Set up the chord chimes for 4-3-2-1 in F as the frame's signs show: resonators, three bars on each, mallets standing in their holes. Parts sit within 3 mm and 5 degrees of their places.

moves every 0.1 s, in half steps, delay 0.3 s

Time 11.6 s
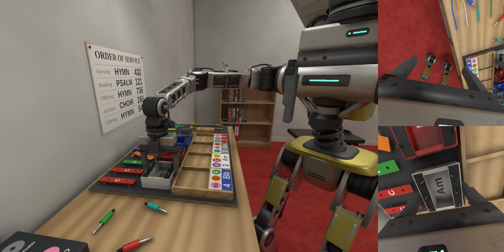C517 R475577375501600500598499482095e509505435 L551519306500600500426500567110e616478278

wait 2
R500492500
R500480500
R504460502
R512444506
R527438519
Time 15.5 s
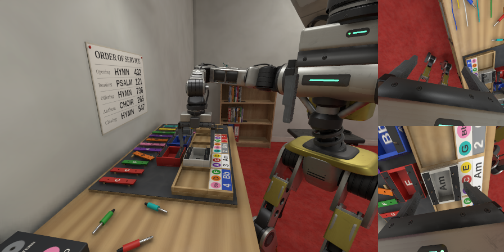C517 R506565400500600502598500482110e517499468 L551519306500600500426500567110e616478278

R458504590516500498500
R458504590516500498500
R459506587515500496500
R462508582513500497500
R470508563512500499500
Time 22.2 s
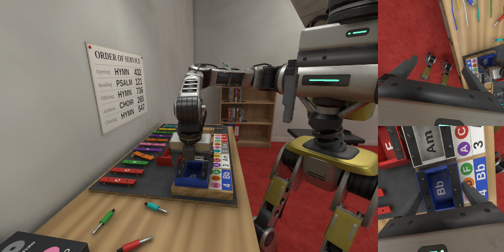C517 R502573368505596526598500482098e510502422 L551519306500600500426500567110e616478278

hold
R500486500
R498470501497500500500e500476507
R496452505e501466514
R489442516497500500460e499470526
R472448539493500500460
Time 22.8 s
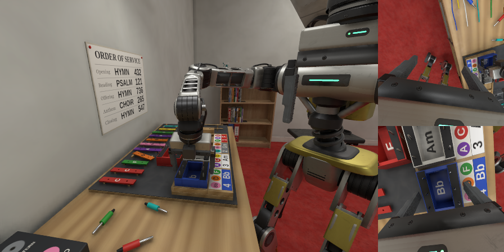C517 R502573367505596526598500482105e510501422 L551519306500600500426500567110e616478278

R455464563490500503460
R443490579487500503473
R439508585486500501500
R437516586486500501500
R439516585485500504500
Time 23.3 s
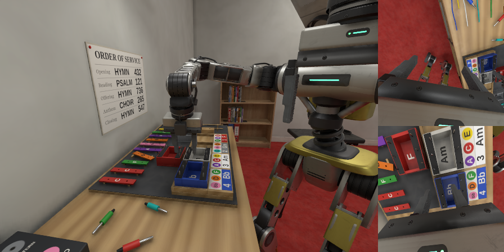C517 R495560378503598519598500482038e510494434 L551519306500600500426500567110e616478278

R441518584485500504500
R443518579487500503500
R453518564490500503500
R467518543493500500500
R484512522496500501500
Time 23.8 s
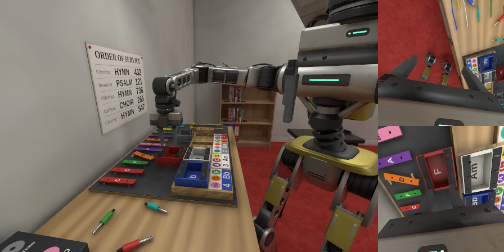C517 R478564402501600505598499482038e513499458 L551519306500600500426500567110e616478278

hold
hold
hold
hold
hold
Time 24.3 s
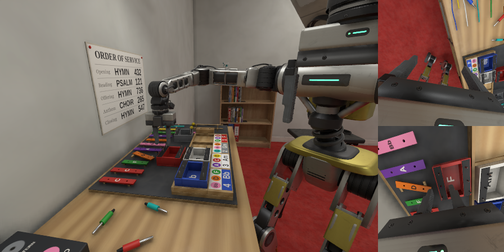C517 R472567410500600500598500482038e516502466 L551519306500600500426500567110e616478278

R499484498
R499472498502500499500
hold
R502504499e498492494
R502528499
R500546500
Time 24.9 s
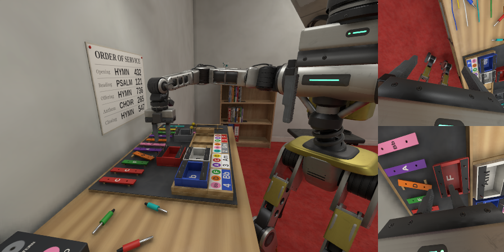C517 R472564409501600500598499482038e516501466 L551519306500600500426500567110e616478278

R500554500
R500552500
R500540500
R501526502
R500512500
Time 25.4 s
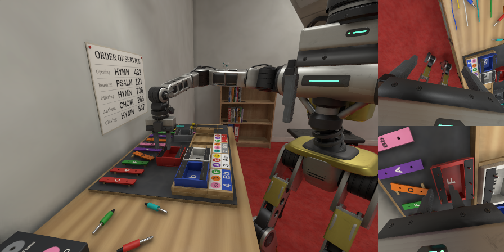C517 R472572409501600500598499482038e515502464 L551519306500600500426500567110e616478278

R500504500
hold
R500500500500500500462
hold
hold
hold
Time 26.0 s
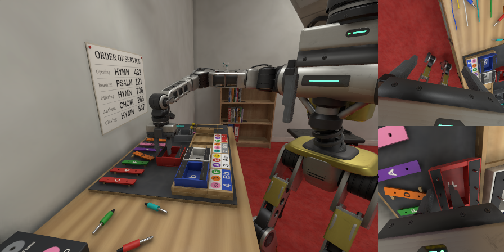C517 R472579409501600500598499482038e515504464 L551519306500600500426500567110e616478278

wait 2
R500492500
R500482500
R501460502
R504442505
R510430513
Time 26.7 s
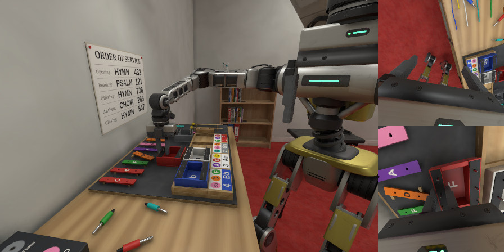C517 R472578409501600501598499482022e515504464 L551519306500600500426500567110e616478278

R518428524
R533442543
R548460559
R556482573
R562500581500500500500
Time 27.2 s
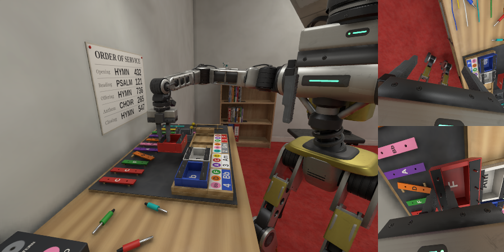C517 R474563412500600500598500482022e518500469 L551519306500600500426500567110e616478278

R566508583
R566510583
R563510582
R563512582
R560520575
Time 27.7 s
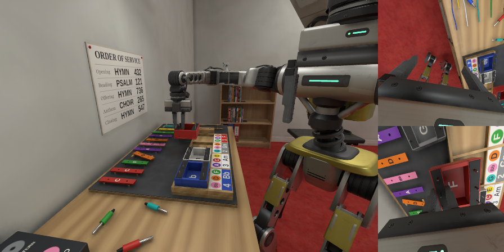C517 R490558432500600500598500482022e534504490 L551519306500600500426500567110e616478278

R552530564e584534537
R533538543e556524520
R517538522
R507524510
hold
